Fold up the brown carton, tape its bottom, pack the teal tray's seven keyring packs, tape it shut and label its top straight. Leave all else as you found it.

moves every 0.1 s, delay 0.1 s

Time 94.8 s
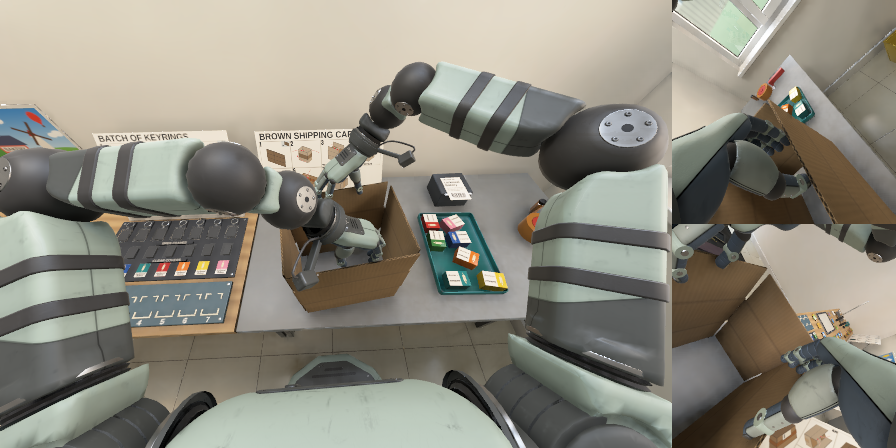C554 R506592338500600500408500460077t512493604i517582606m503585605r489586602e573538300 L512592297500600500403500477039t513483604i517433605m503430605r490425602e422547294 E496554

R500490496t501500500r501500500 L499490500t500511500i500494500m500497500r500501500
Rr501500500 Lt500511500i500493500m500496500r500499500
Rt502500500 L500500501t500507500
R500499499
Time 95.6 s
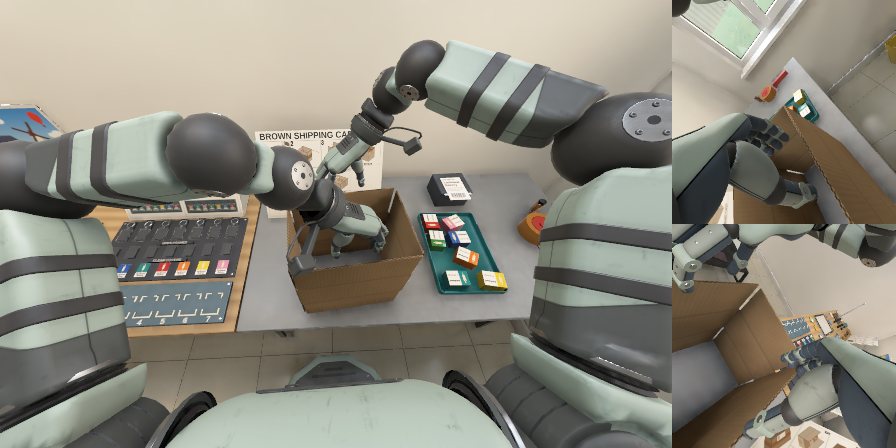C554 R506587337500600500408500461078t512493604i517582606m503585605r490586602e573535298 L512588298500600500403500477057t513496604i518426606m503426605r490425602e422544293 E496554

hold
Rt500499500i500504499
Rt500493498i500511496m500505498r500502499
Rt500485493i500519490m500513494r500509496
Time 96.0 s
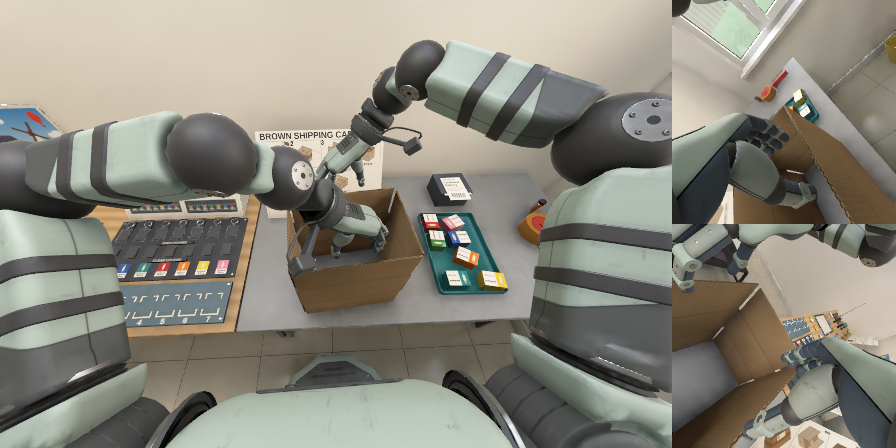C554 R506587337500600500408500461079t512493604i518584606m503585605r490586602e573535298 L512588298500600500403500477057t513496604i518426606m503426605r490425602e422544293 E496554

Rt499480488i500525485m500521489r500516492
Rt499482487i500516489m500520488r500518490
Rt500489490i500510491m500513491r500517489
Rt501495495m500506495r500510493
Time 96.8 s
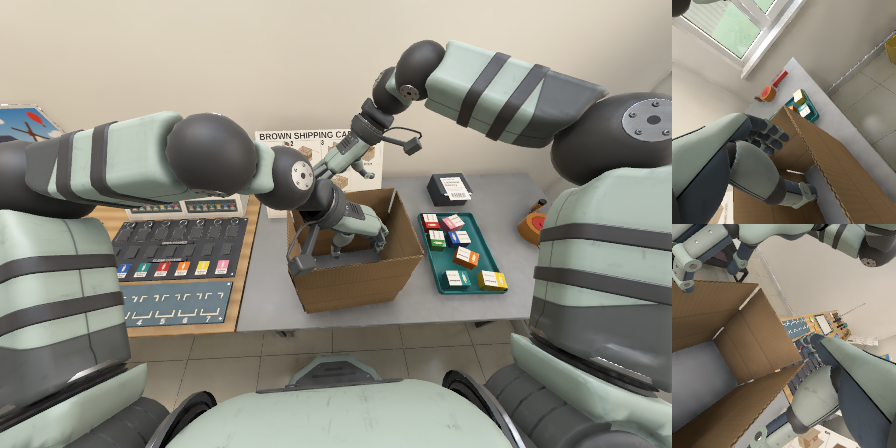C554 R507587336499600499408499462080t513469589i518610589m503611591r489611588e575535297 L510588298500600499403500476056t513495605i518426606m503427605r490426602e420544292 E496554

R531497492494509507500 L450497503494494500500t500490500i500509500m500510500r500510500
R534497491493510508500 L446497504494493500500t500489500i500511500m500511500r500511500e455515476
R533498490493510508500 L447499504494494500500t500489500i500511500m500511500r500511500e459518475
R532501491493510508500 L449502504493494500500t500490500i500511500m500511500r500511500
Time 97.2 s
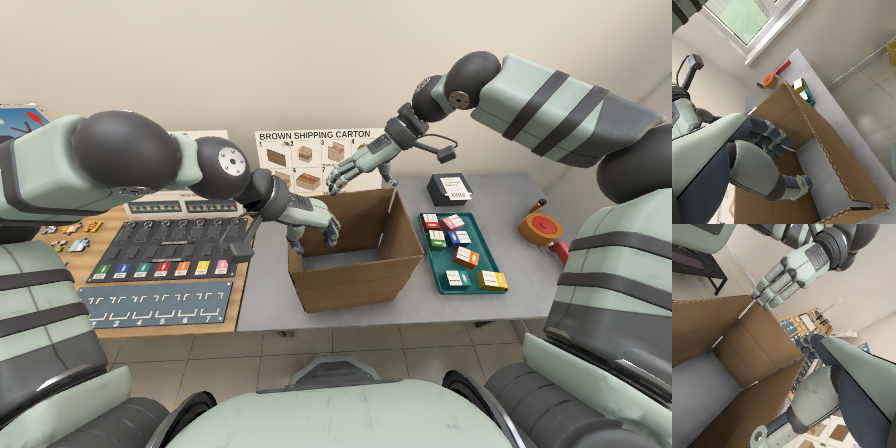C554 R521586333487599490404485476080t513469589i518610589m503611591r489611587e593542292 L487587300501600490406498467032t513483605i518438606m503439605r490439602e401550282 E496554

R527507493494508507500 L456508503494495500500t500490500i500511500m500510500r500511500
R521517494495506505500e524523492 L465517502496496500500t500491500i500506500m500505500r500505500
R514529495496505503500e517526497 L477529502497497500500t500496500i500505500m500504500r500504500
R506540497498503502500e510524500 L488540501i500502500m500501500
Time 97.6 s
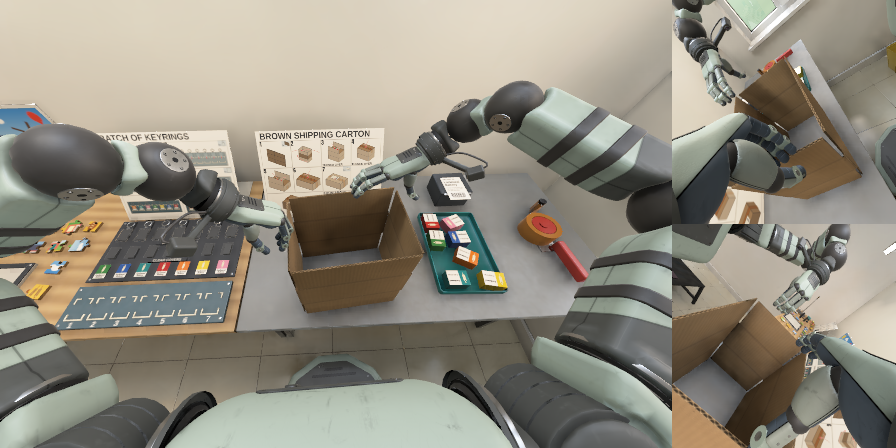C554 R530592331478596485404476487080t513469589i518610589m503611591r489611587e603549289 L473592302503599484408496461013t513474605i518448606m503448605r490448602e391555274 E496554

R501535498 L495535500t500495498i500505498m500503499
R500517499 L498517499t500498500i500501500m500501500
R500503498
hold
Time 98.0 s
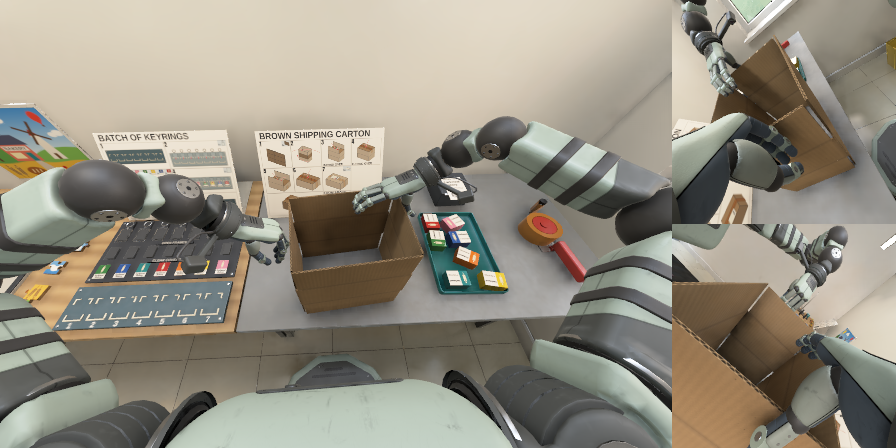C554 R531603330476596484404474489080t513469589i518610589m503611591r489611587e606556288 L471604302502599483408496461008t513471604i518450605m503450605r490449602e388562271 E496554

hold
hold
L501499500
R500499500 L501499501
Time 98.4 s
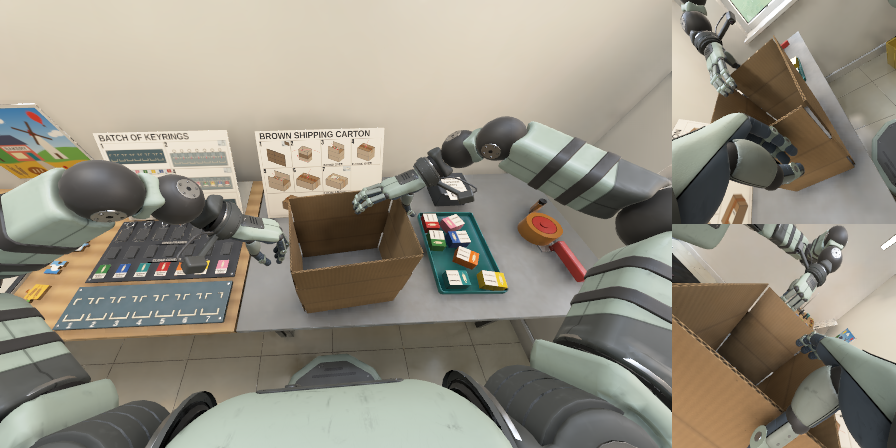C554 R531603330476596485404474489080t513469589i518610589m503611591r489611587e606556288 L471603302502599483408496461008t513471605i518450606m503450605r490449602e388562272 E496554

hold
hold
hold
R488502497 L509501501
R478504495 L519503502m501499500
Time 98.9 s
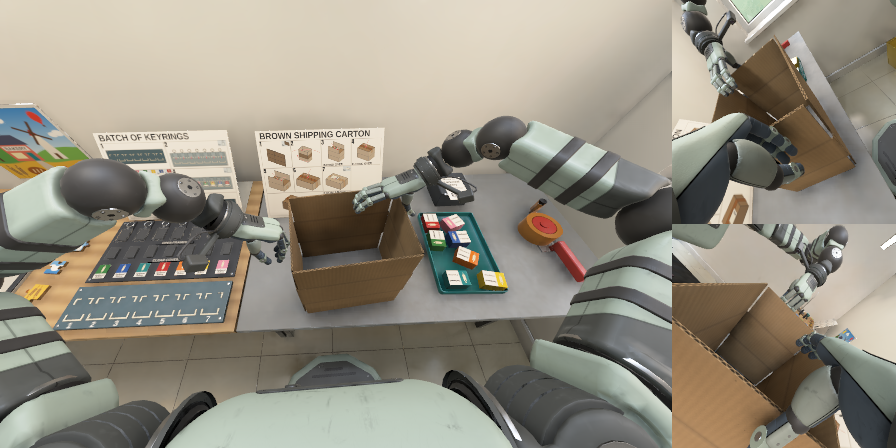C554 R530603331476596485404474489080t513469589i518610589m503611591r489611587e606556289 L471603303502599483408496461008t513471605i518450606m503451605r490449602e389561273 E496554

R477504495 L525504503
R480504496 L527505503e520500523
R482506496 L528508503e521504524
R482508495 L527511503m500497501
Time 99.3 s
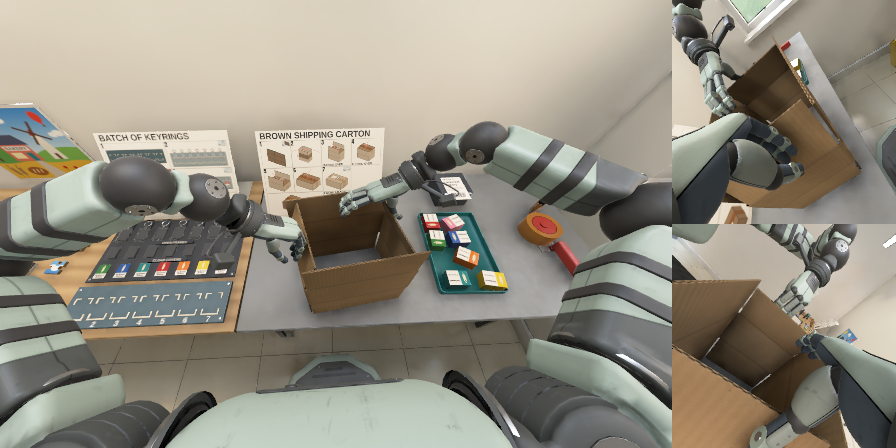C554 R522605329476596485404475489080t513469589i518610589m503611591r489611587e603557291 L480605304502599483408496461008t513471605i518450606m504452605r490449602e395561280 E496554

R481512495500500499500 L524515502m499496501
R481517495500499498500 L520518502m499494502
R483522495501499495500 L516520502500500500500m499492503
R485525496502499492500e481505514 L511520501i500498500m499490503r499497501
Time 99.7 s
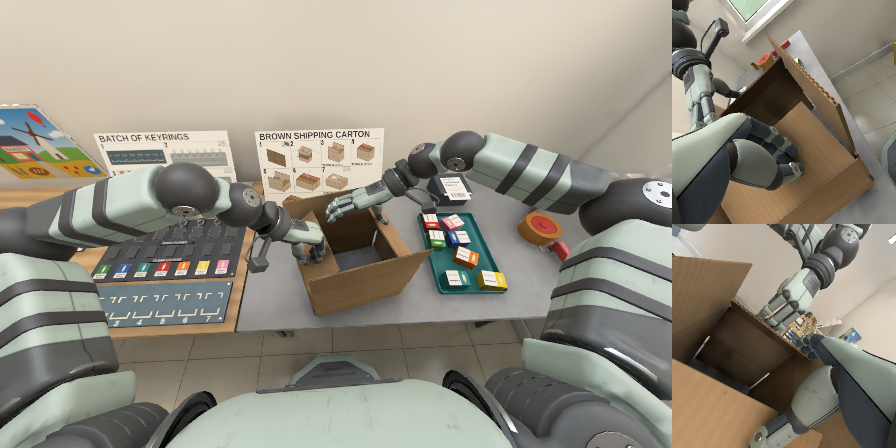C554 R514610328478596484404476489080t512468589i518610589m503611591r489611587e599559295 L490611306503599483408496461005t513471605i517452605m504455603r490452601e402563288 E496554

R489529495502498487500 L506517501m499490503
R492529495502498485500 L502512501i501493502m499489504r499494502
R496519497502499490500t502501501 L500507500m500491504r500495502
R499507498501500496500t502501501 Li500499500m500492504r500495502
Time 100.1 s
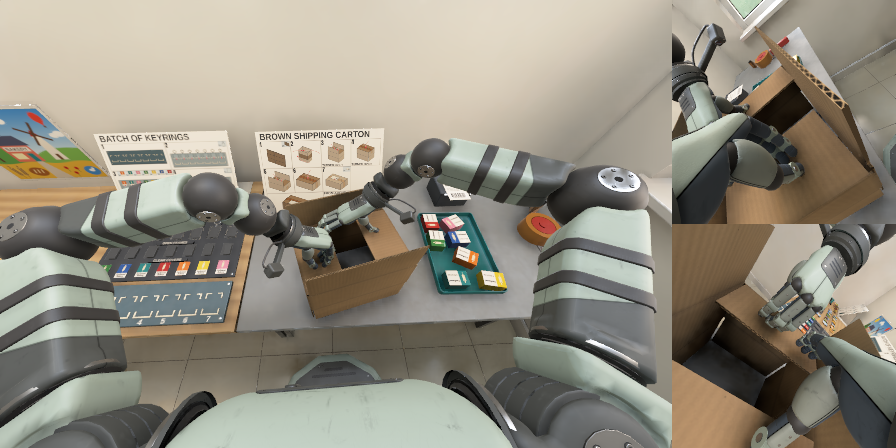C554 R510621327497599487401495485080t511468588i518610589m503611591r489611587e590558301 L494617306503599483408496460008t513471605i518450605m503451604r489451601e404566290 E496554

Rt502501501 Li500501500r501500500
Lr500502499
Li500501500m500497502
L500497499m500497501
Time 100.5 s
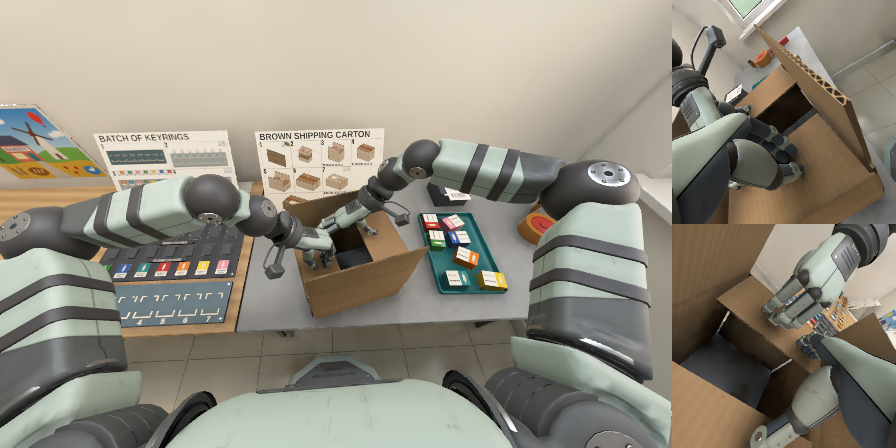C554 R510622327501599488401499485080t513469588i518610589m503611591r489611587e588557302 L494618306503599483408496461011t513471605i518449606m503447606r490448603e405567290 E496554

L502484497500497500500m500498501
L504468496500494500500m500501500e504483500
L505460495500493500500m500505499e507479500
L505460495500494500500m500505498
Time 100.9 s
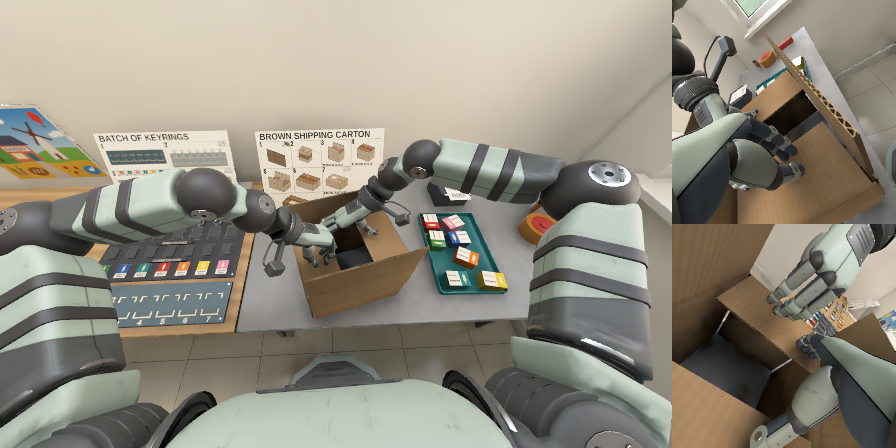C554 R510622327500599488401499485080t513469588i518610589m504611590r489611587e588557301 L495611305503599483410496457011t513471605i518450606m503445607r489449602e405562290 E496554

L505461494500494500500
Rt501501502 L506463492498494499500
L508473485494496498500
Rm500499501 L511484477489499496500
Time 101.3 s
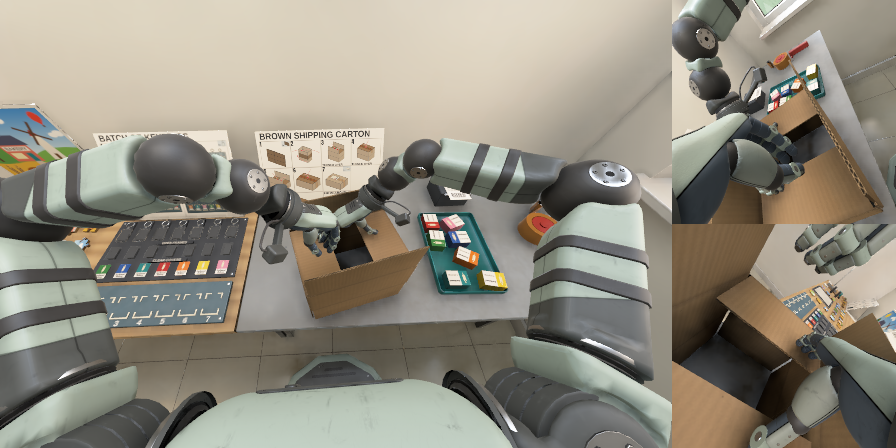C554 R510622327500599488401498485080t513469589i518610589m503611590r489611587e588557302 L497594303505598482414495448009t513471605i518450606m503450605r489449602e408551289 E496554

Rt501501501 L513492470485502494500e502509505
L514497466483503493500e501516507
L515499465482503492500e500519507
Rm499498502 L514499465483503493500e501519507
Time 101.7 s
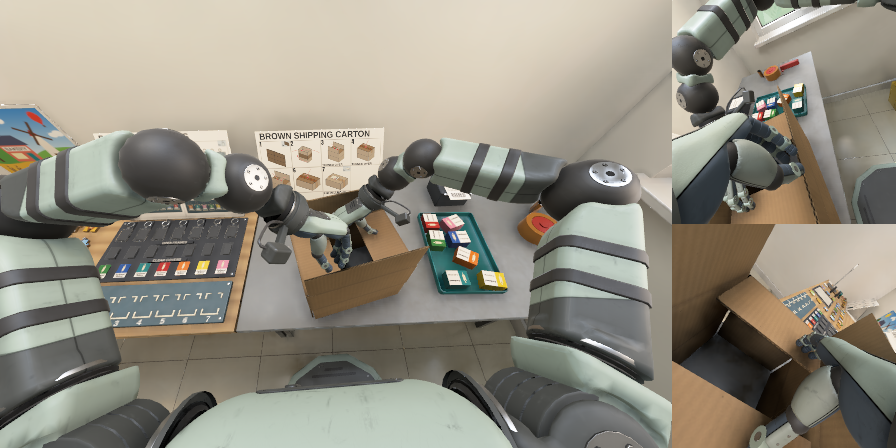C554 R510622327500599488401498485080t513469589i518610589m504611590r489611587e588557302 L503589290512592463413491451009t513471605i518450606m503450605r489449602e409553290 E496554

L513503469483502493500
L510509475484502493500
L504519490487501495500
L498526505490501497500
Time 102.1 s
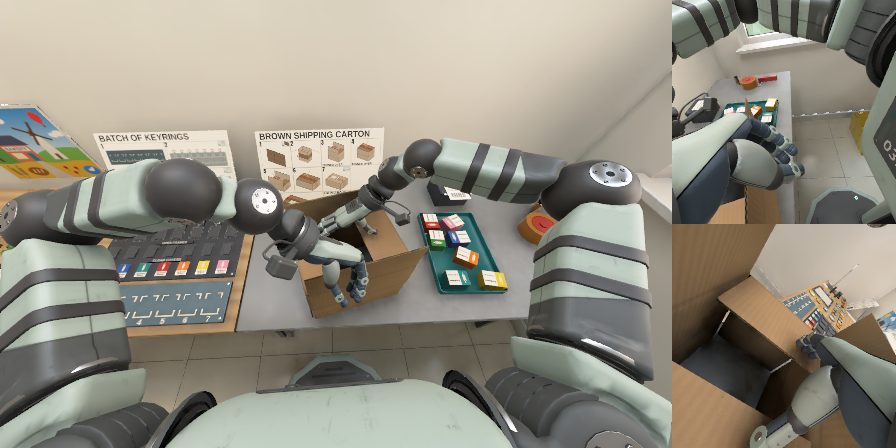C554 R510622327500599488401498485080t513469589i518610589m503611591r489611587e588557302 L509591276520576438410488457009t513471605i518450606m503450605r489449602e409565293 E496554

L493525518494500498500
L490520527497500498500
L488518532496500498500e495515498
Rt501501500m500498501 L488521534493500498500e499516500
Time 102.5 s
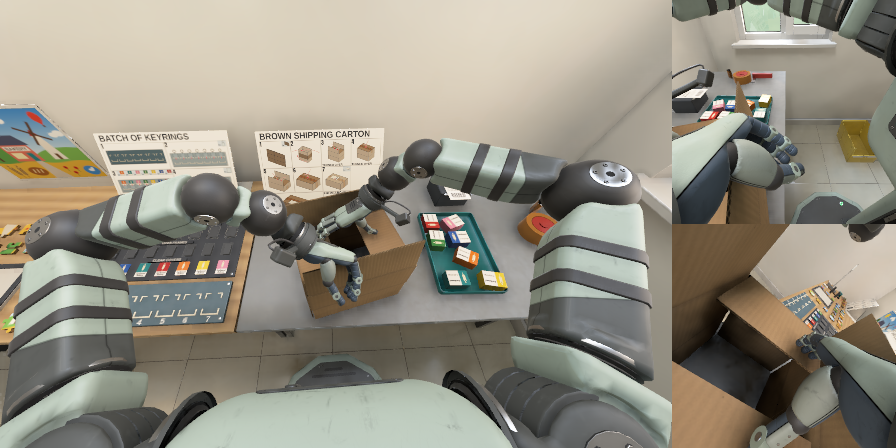C554 R510622327500599488401498485080t513469589i518610589m503611591r489611587e588557302 L507600283522571433410488459009t513471605i518450606m503450605r490449602e407571292 E496554

Rm501498501 L488522534491500498500e502513501
L488521531492499499500e504511501
Rt501501501m502498501 L492520521501499502500e504503502
L495519511510500504500
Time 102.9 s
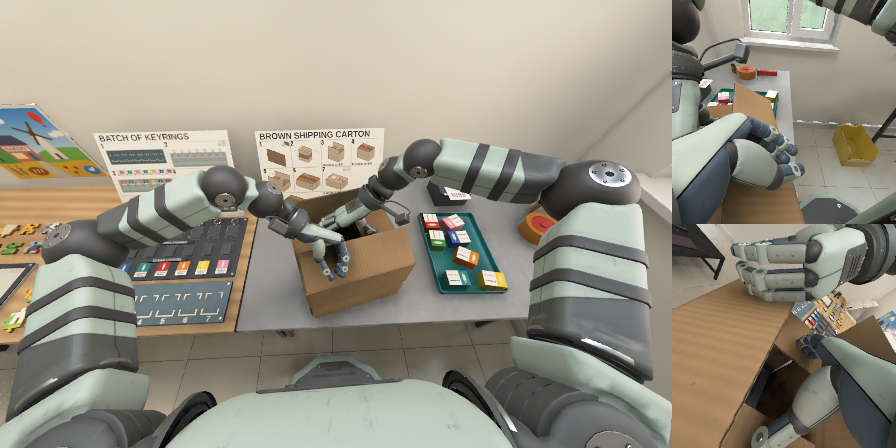C554 R510622327500599488401498485080t512469588i518610589m502611591r489611587e588557302 L502609298524563426409487460009t513471605i518450606m503450605r490450602e407577292 E496554

L497512505509499504500
Rt503501501 Lr499498501
L498504502r498497502
Rt503501502m502497502
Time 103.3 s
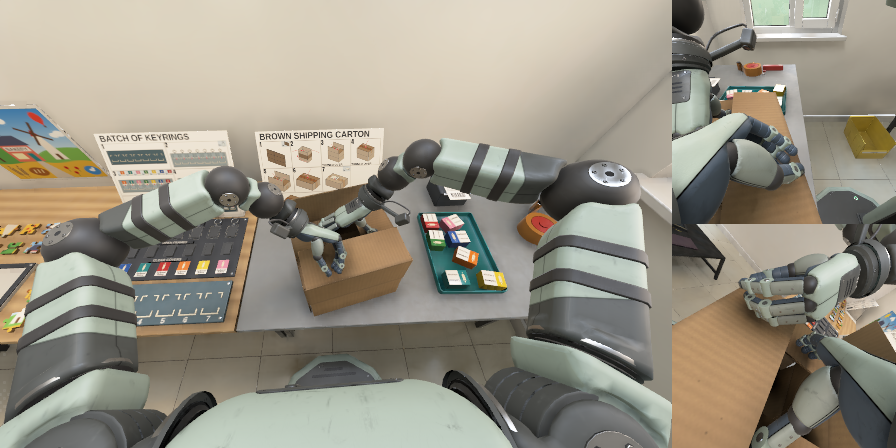C554 R510622328500599488401498485080t511469588i518610589m503611591r489611587e588557302 L501612301522571433410489459009t513471605i518450606m503450605r491451601e407576293 E496554

Rt503501502 Lr498496502
Rt503501502
Lr498495502
R500500499 L498503500502500501500r498494502
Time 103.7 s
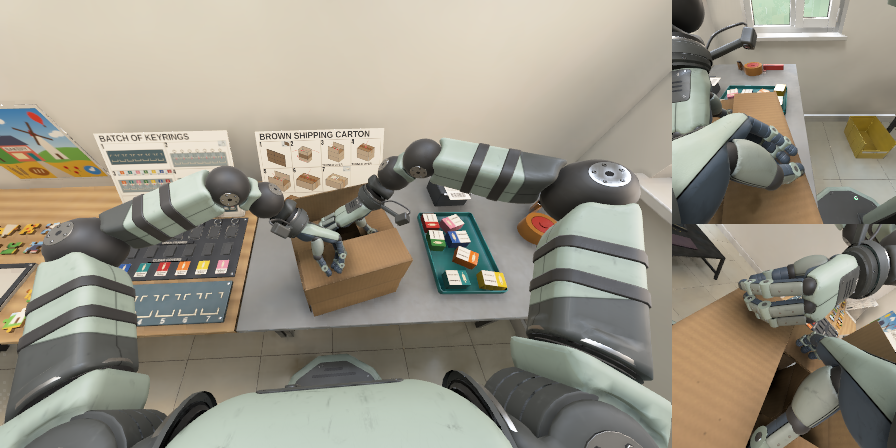C554 R510622327500599488401498485080t512469589i518610589m504611591r489611587e588557302 L501613301522571433410488458009t513471605i518450606m503450605r490452601e407576293 E496554

R499487503501498500500 L497504501509500504500r497494502
R498472507503496500500 L497505501518500507500r497494503
R496463510505495500500t500500499m499500499 L497505500522501508500r497493503
R496462510505495500500t499499499m499502499 L497505500522501508500r498492503
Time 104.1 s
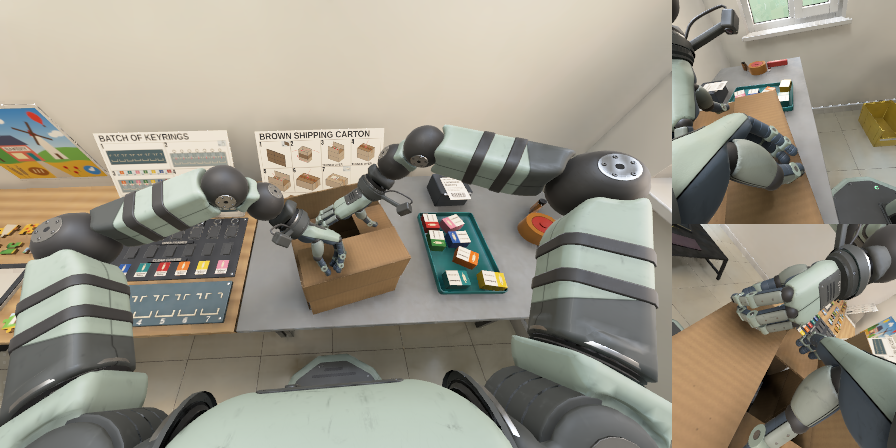C554 R509614329500600491402499481080t515470590i518610589m505608592r489611587e587553301 L501613301517583447410491457009t513471605i518450606m503450605r489452601e407573292 E496554

R496463510504495501500t498499499 L497506500522501508500r498491503e502489501
R496464512504495501500 L497506500521501507500e503492501
R495471517505496500500 L498506500517500506500r498491503e503495502
R493479522506497501500 L498505500513500504500e503496501
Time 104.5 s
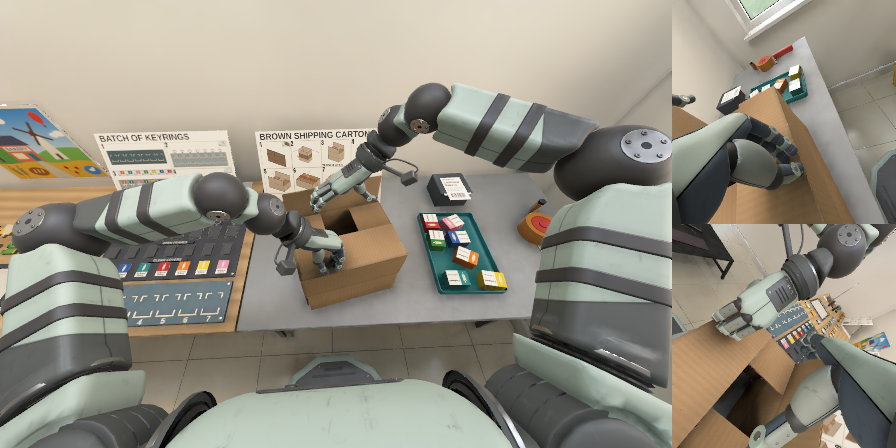C554 R507597337500600499404500473080t513469589i518610589m504610591r489611587e580542300 L500616303507597478410496456009t513471605i518450606m503450605r489451601e408566293 E496554

R491489528507498502500 L498504500507500503500r499491504
R489497534507499502500
R489500536507500502500 Lr499491503
R489502535507500502500 Lr499491503
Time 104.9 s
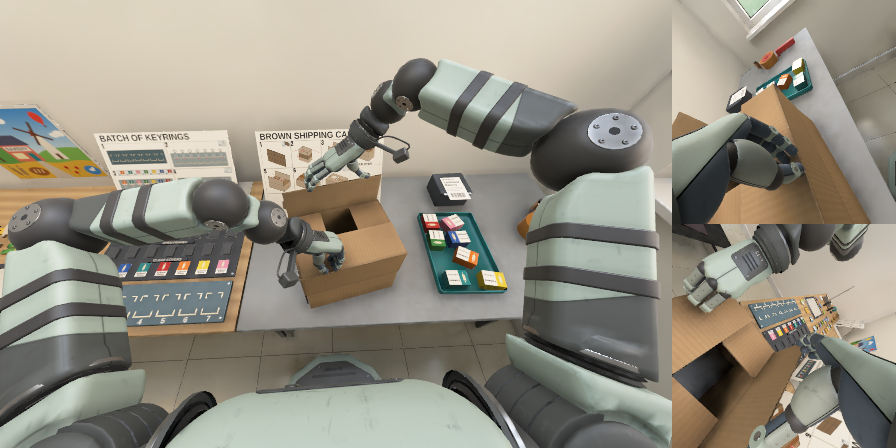C554 R503594349497600508404500471080t513469589i518610589m504610591r489611587e572540302 L500616303505599484410497456009t513471605i518450606m503450605r489450602e408565293 E496554

R491507529509500502500
R493514522511500503500 Lr499491503
R498524509513500504500 Lr499491503
R502530497514500505500e533521502 Lr499491503
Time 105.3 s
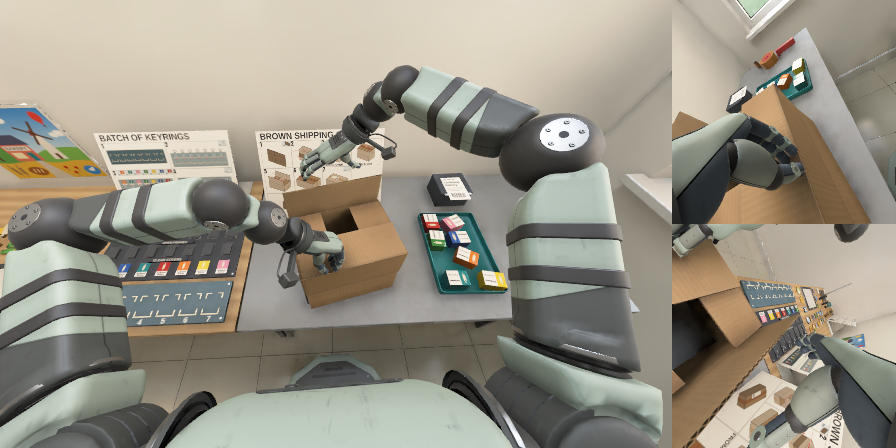C554 R500600361493597525404500471080t513469589i517610589m504610591r489611587e569544305 L500616303505599484410498456009t513471605i518450606m503450605r490450602e409565293 E496554

R507525483514500505500e542519496
R510517472513500504500e545513489
R510513464511500504500e542510486
R511514462508500502500i502500501e535510486
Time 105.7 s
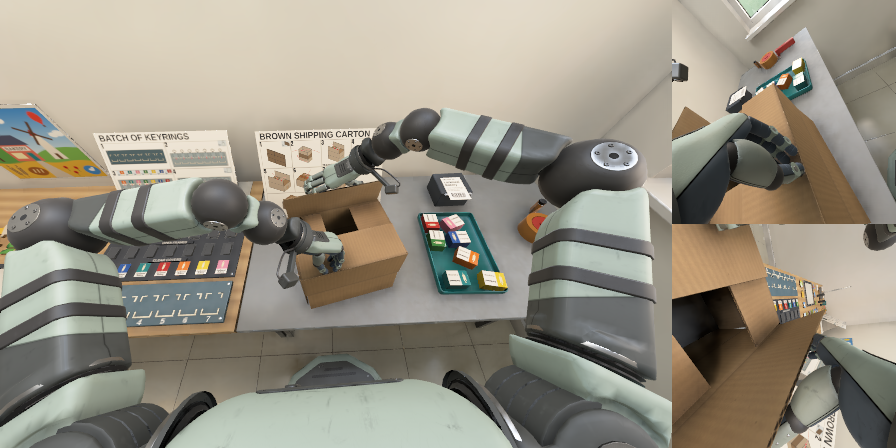C554 R502607353487590541404500472080t513469589i516610589m504610591r489611587e582550302 L500616303505599484410497456009t513471605i518450606m503450605r490450602e408565293 E496554

R511518465499500499500
R509519470490499496500
R507519477481499493500
R505519483476499491500i506498503
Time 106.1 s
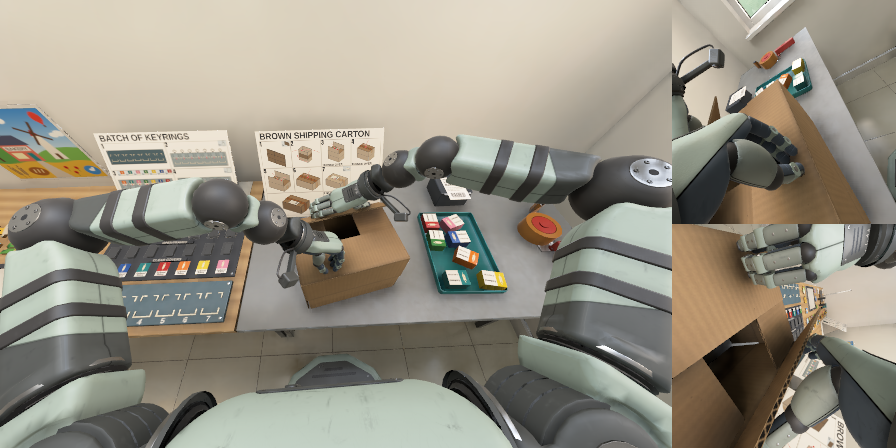C554 R506613340488592536404499473080t511469589i513612588m503611591r489611587e593552298 L499616303505599484410497456009t513471605i518450606m503450605r490448603e408565293 E496554

R504518488474498491500t501500500i506497503 Lr498493502
R503516490475498491500i507497503 Lr498494502
R502511493484499494500t503500500i507496503m501500500
Rt504500500i506497502 Lr498495501
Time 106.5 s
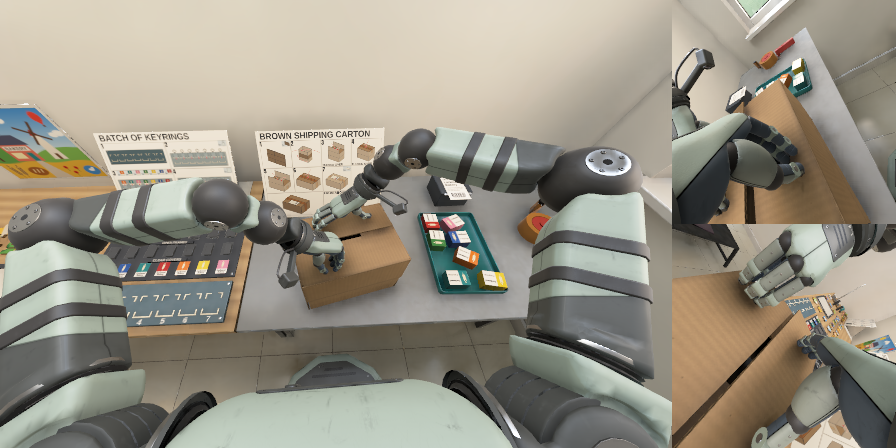C554 R507619335498600503404499472080t510469589i517611590m502612590r489611587e584552302 L500616303505599484410497456009t513471605i518450606m503450605r489447603e409565293 E496554

Rt504500500 Lr499496501
Rt504500500m502498501
Lr499497501
Rt503500500i501498501m502498501
Lr499498501
Ri500498501m502497502 Lr500498501
Ri500499501 Lr500499501
Rt502501501i499499501
hold
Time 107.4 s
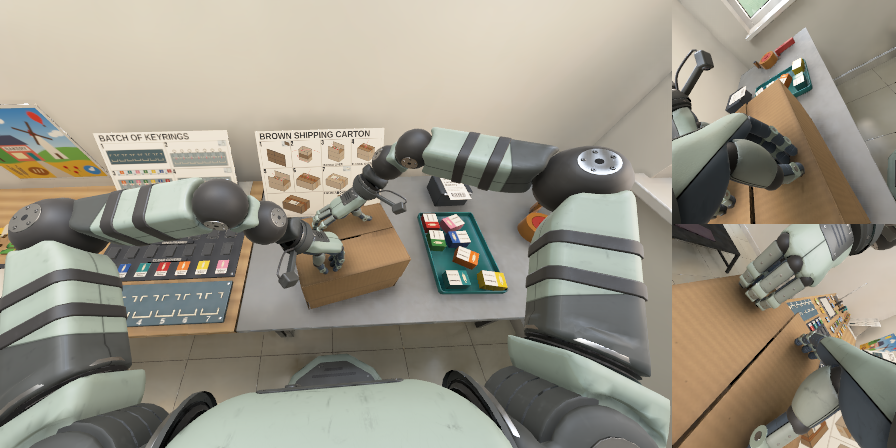C554 R507620334498600501404499472080t514469588i519610590m503612590r489611587e583553303 L500616303505599484410497456008t513471605i518450606m503450605r489448603e408565293 E496554

Rt501501501i499499501m502496502 Lm500499501r500500501
Ri499499501
hold
Lr500501500
Ri499499500m502496502
Rt501501501m502496503 Lm500498501
hold
Rm502496503 Lr500501500
R501500500t500501501 L499499498r500502499
R500485503i499500500 L500485495m500497501
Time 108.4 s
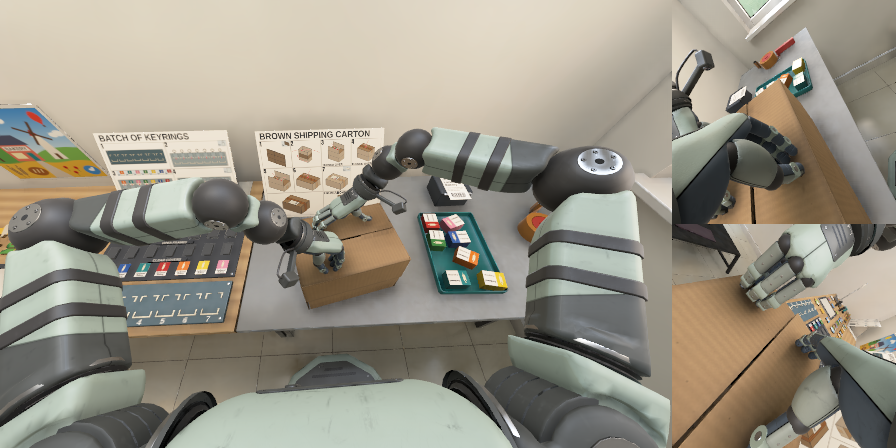C554 R507620334498600501404499471080t513469589i518609590m504611590r489611587e583553303 L500616303505599484410497456008t513471605i518450606m503451605r490448603e408565293 E496554

R499468506i500501500 L502468491m500497500
R498459507t500500501e488481498 L503459489m500500499
R498457506t500499500m499501500e487481497 L503456490
R498457505m498503498e486479496 L502457492m500502500
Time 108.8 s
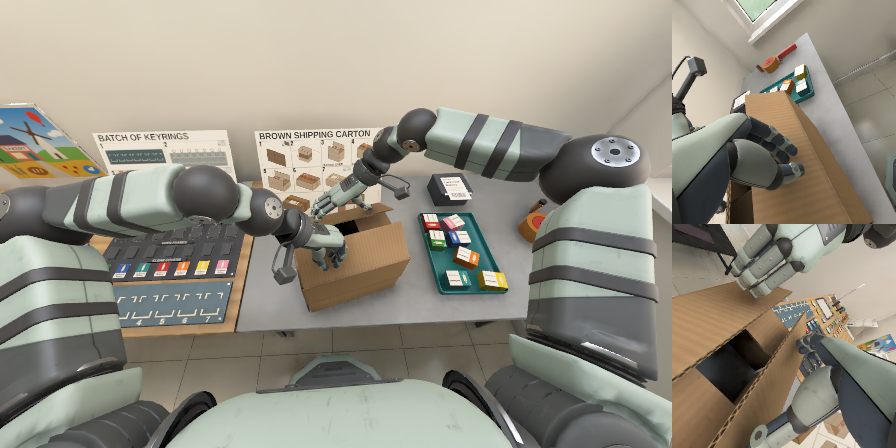C554 R507606337499600500404499471080t513469590i518610590m505607593r489611587e580545301 L500602300505599484410497456009t513471605i518450606m503449605r490450602e410554290 E496554

R498460505e486480495 L501460494m500501500
R499475503 L501475496
R500492500
L501499499
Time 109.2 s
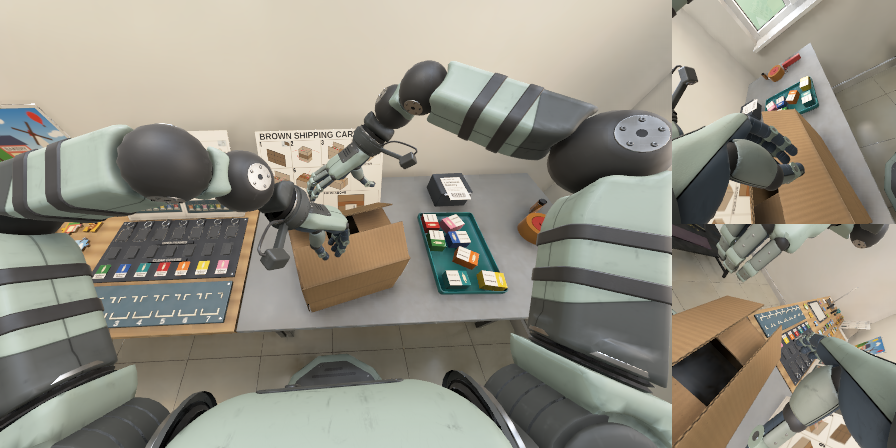C554 R506593339499600500404499471080t513469589i518610590m503610591r489611587e577539300 L501589298504599484410497456009t513471605i518450606m503450605r490450602e411547289 E496554

Rt499500499
hold
hold
R500500497
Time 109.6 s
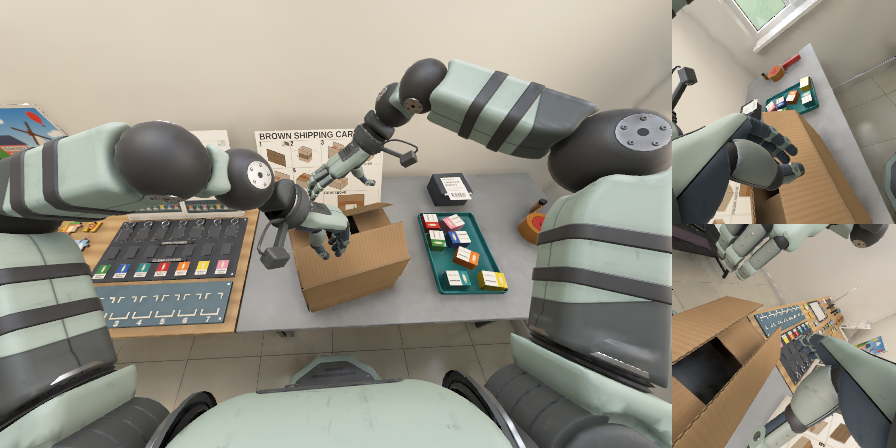C554 R506593339500600500404500471080t513469589i518610590m503610591r489611587e577539299 L501589298504599483410497456009t513471605i518450606m503450605r490450602e411547288 E496554

L500500498
hold
hold
hold
B502495496
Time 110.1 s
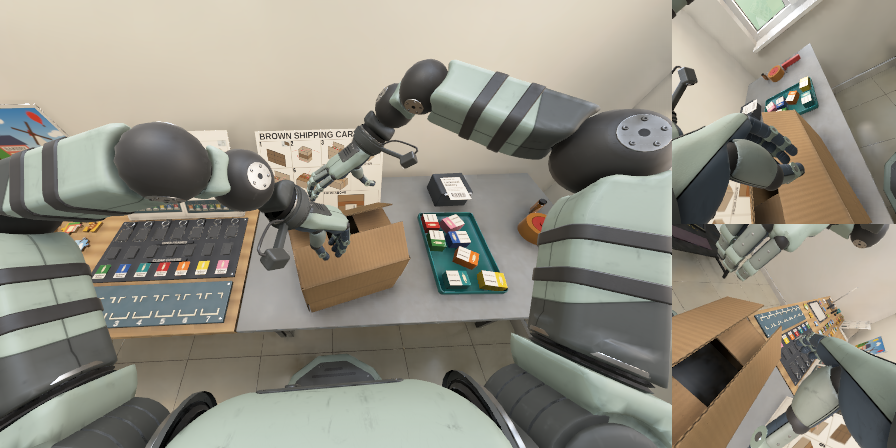C554 R506593339500600500404500471080t512469589i518610590m503610591r489611587e577539299 L501589297504599484410497456009t513471605i518450606m503450605r490450602e411547288 E496554

B505487490
B508479484
B511470477
R505500500 B514462471
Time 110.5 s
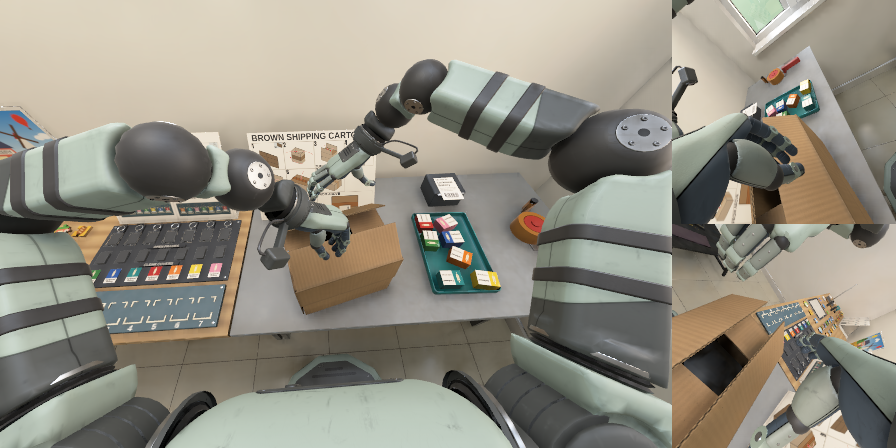C554 R507593339500600500404500471080t512469589i518610590m503610591r489611587e579539300 L501589298505599484410497456009t513471605i518450606m503450605r490450602e413547289 E496554

B517455465
B518449460
B520443457
B521439454
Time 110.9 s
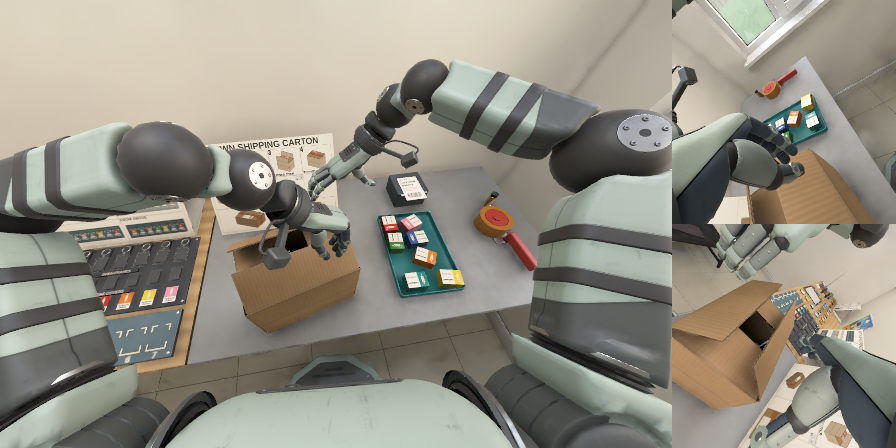C554 R507593339500600500404500471080t512469589i518610590m503610591r489611587e578539299 L501589298505599483410497456009t513471605i518450606m503450605r490450602e412547288 E496554

B522437452
B522436450
B522435450
B522436452
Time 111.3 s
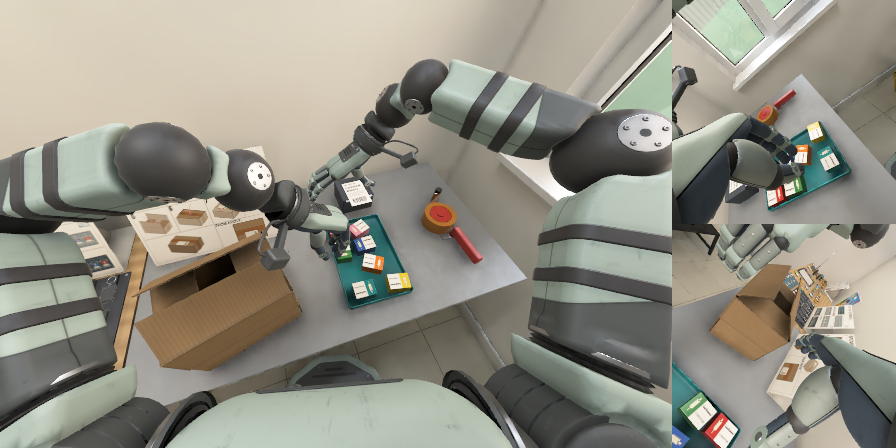C554 R506593339500600500404500471080t512469589i518610590m503610591r489611587e577539299 L501589297504599483410497456009t513471605i518450606m503450605r490450602e411547288 E496554

B521439454
B520443456
B518448459
B516454464
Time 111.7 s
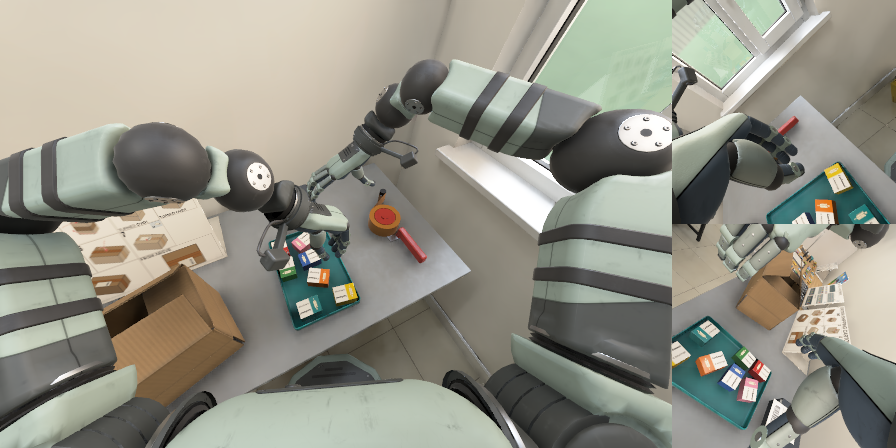C554 R506593338499600500404499471080t512469589i518610590m503610591r489611587e580539299 L501589297504599483410496456009t513471605i518450606m503450605r490450602e413547290 E496554

B514461470
B512469476
R497499498500500499500 B509477482
B506485489
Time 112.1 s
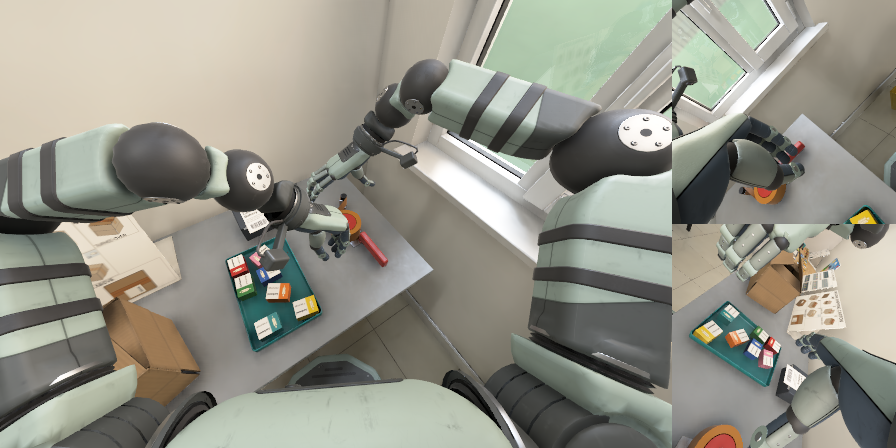C554 R506593338499600500404499471080t512469589i518610590m503610591r489611587e576539299 L500589297504599484410496456009t513471605i518450606m503450605r490450602e409547288 E496554

hold
hold
hold
hold
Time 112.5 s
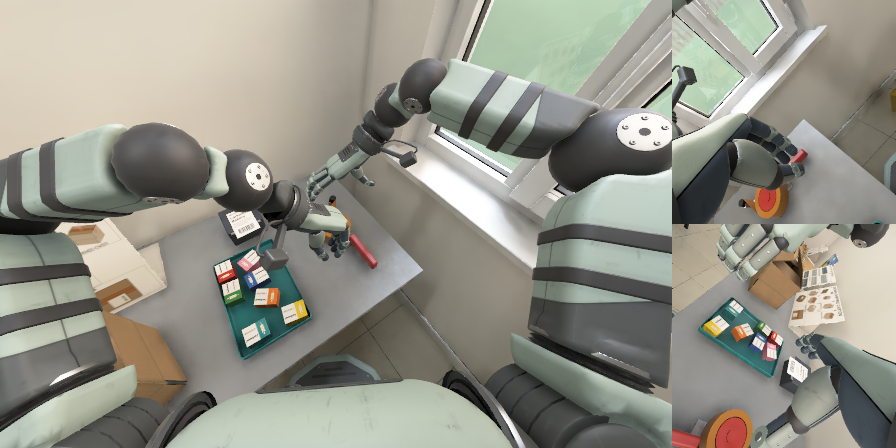C554 R506593338500600500404500471080t512469589i518610590m503610591r489611587e576539299 L500589297504599484410496456009t513471605i518450606m503450605r490450602e409547288 E496554

hold
hold
Rt500501501i500499501
Rt501504505i500494506m500497503r500499501
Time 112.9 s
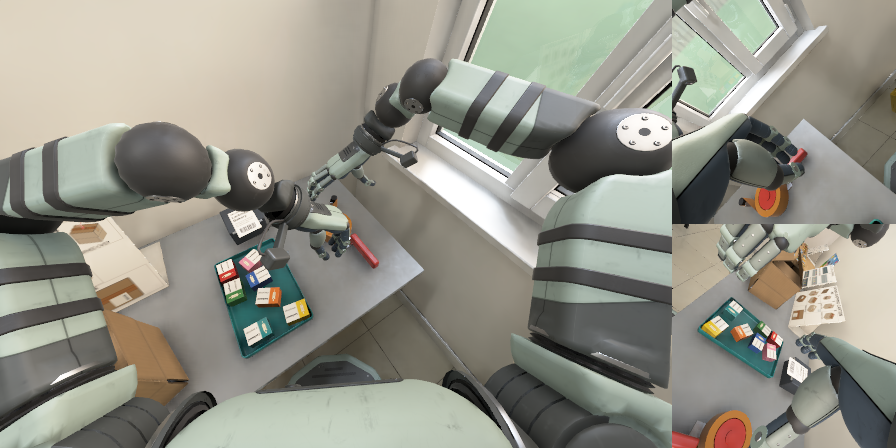C554 R507593339500600500404500471080t512469589i518610590m503610591r489611587e577539299 L501589297504599484410497456009t513471605i518450606m503450605r490450602e410547288 E496554

Rt502510510i500487511m500491508r500494506
Rt501516512i500485511m500484512r500487511
Rt502516509i500484509m500483511r500484511
Rt499512505m500487507
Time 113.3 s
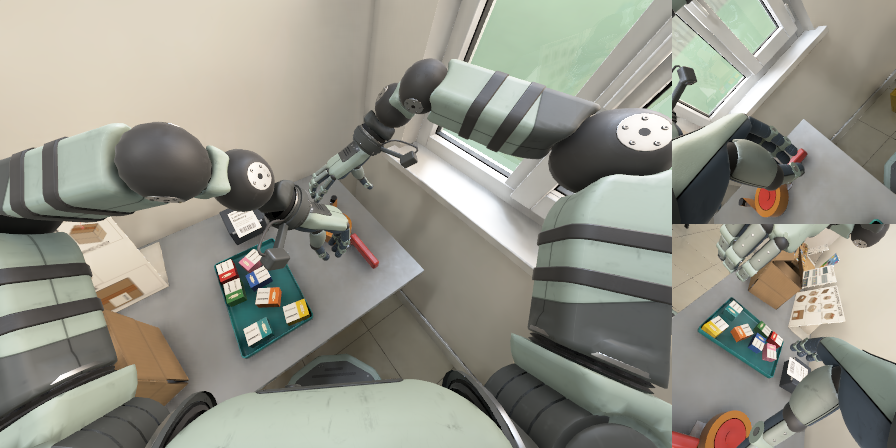C554 R507593339500600500404500471080t514478598i518600599m503602598r489606593e577539299 L501589297504599484410497456009t513471605i518450606m503450605r490450602e411547289 E496554

Rr500490505
hold
hold
hold
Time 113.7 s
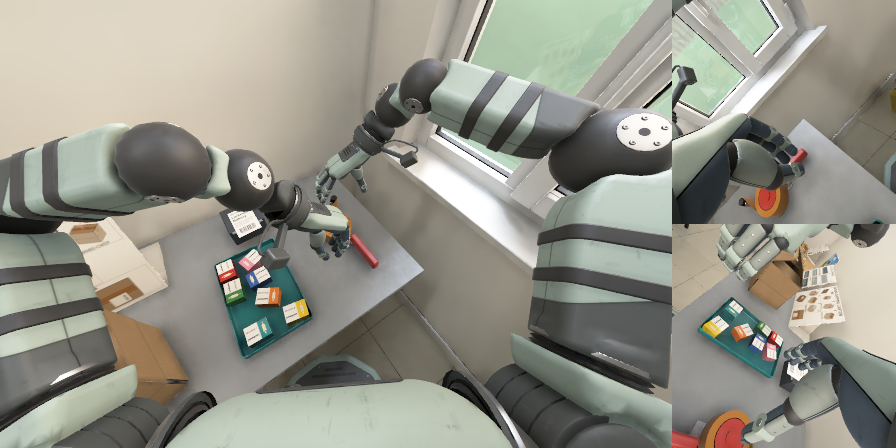C554 R507593339500600500404500471080t513490603i518589604m504590605r489591602e577539299 L501589297504599484410497456009t513471605i518450606m503450605r490450602e411547288 E496554

L498501502
L495503507501499501500e496497496
L491506512501498501500e493495493
L486508517501497501500e490496491
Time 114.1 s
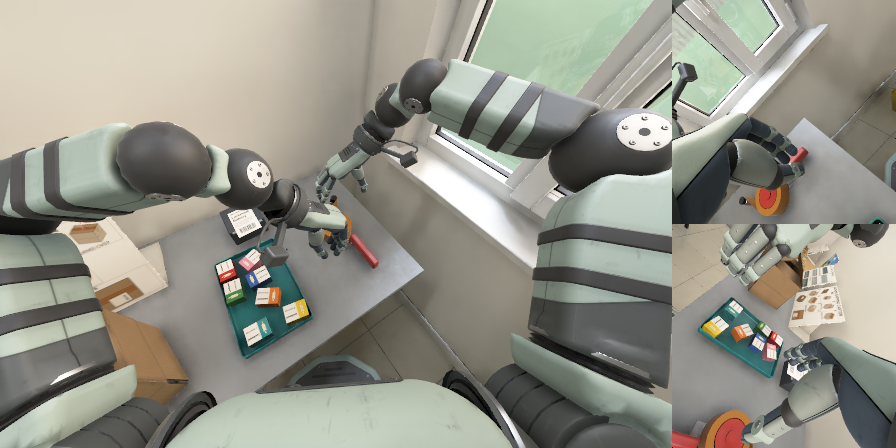C554 R507593339500600500404500471080t513490603i518589604m504590605r489590602e577539299 L499590300504599484411496455009t513471605i518450606m503450605r490450602e409546287 E496554

L481510522502497501500e488496488
L476510527503496501500e486494485
L470511530503495501500e485494484
L465512532504494500500e483496482
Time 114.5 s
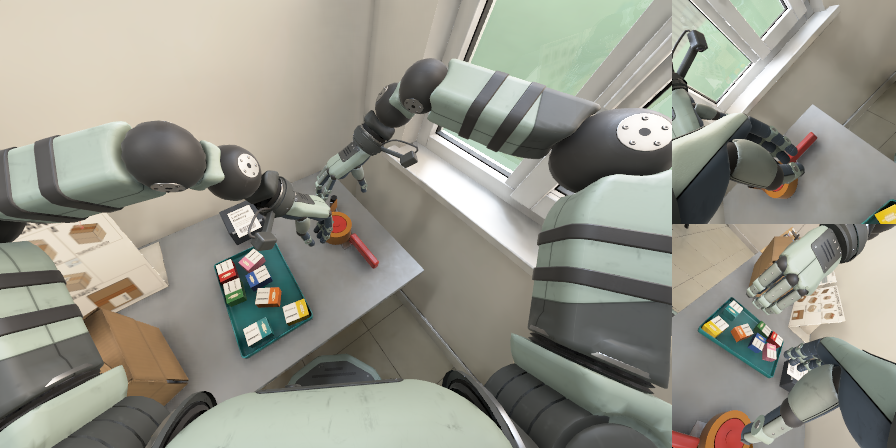C554 R507593339500600500404500471080t513490603i518589604m504590605r489590602e577539299 L492594309503599487413496451009t513471605i518450606m503450605r490450602e405544282 E496554

L460513533504493499500e483497480
L455512532505493499500e483498479
L453511529506493500500e484499480
L453512525506493500500e485501481
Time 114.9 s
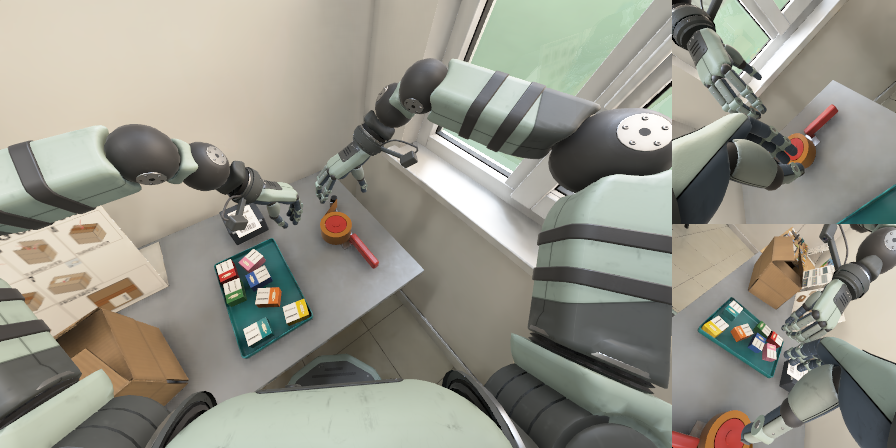C554 R507593339500600500404500471080t513490603i518589604m504590605r489590602e577539299 L475600324505600493418500442009t513471605i518450606m503450605r490450602e397543273 E496554

L454511520505493499500e487502482
L458510516505493499500e488503484
L464509512505495500500e491503487
L471508508504496500500e493503490
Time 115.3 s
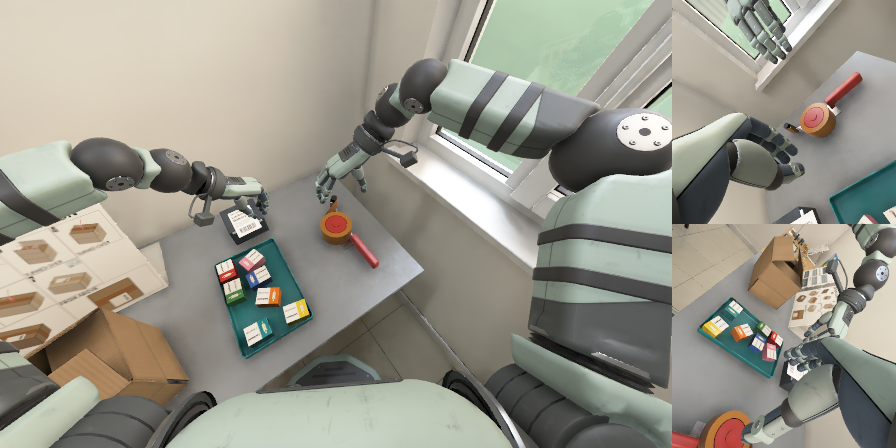C554 R507593339500600500404500471080t513490603i518589604m504590605r489590602e577539299 L455605335507600501425506434009t513471605i518450606m503450605r490450602e390544265 E496554

L480505505502497500500e496502494
L489502502501498500500
hold
hold
